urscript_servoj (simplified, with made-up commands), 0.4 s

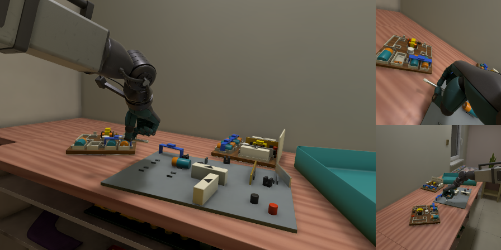R joints 34 76 93 33 -50 -36, 626 -272 68, 3 24 -97, 98 -18 -1, 0, tips 18 39 104, 20 54 103, 7 33 75, -8 29 68, -17 31 60. Torso joints 703. Base. Camera -6 -466 244, 98 7 -18, 8 -99 6
servoj([0.6006, 1.3189, 0.093, 0.5771, -0.8721, -0.6197])
rq_move(255)
set_thumb([0.018, 0.039, 0.104])
set_index([0.020, 0.054, 0.103])
set_middle([0.007, 0.033, 0.075])
set_ring([-0.008, 0.029, 0.068])
set_little([-0.017, 0.031, 0.060])
set_torso([0.703])
set_base([0.000, 0.000, 0.0000])

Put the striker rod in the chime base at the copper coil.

servoj([0.4850, 1.3501, 0.186, 0.6374, -0.9701, -0.7265])
set_thumb([0.018, 0.044, 0.101])
set_index([0.020, 0.049, 0.100])
set_middle([0.007, 0.033, 0.071])
set_ring([-0.008, 0.029, 0.064])
set_little([-0.016, 0.031, 0.058])
set_base([0.000, 0.000, 0.0001])
